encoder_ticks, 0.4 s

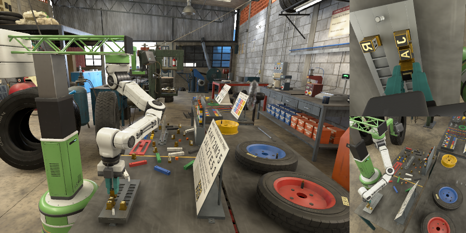R joints 37 68 87 71 -69 -86 -19, 456 -538 86, 0 0 -100, -100 -1 0, 17. Torso joints 502. Base. Camera 742 -1266 588, -5 97 -25, 100 5 1
2465,2827,3040,2855,1264,1073,1836,17,502,0,0,2048

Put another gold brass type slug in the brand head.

2466,2818,3052,2844,1269,1093,1843,0,503,0,0,2048
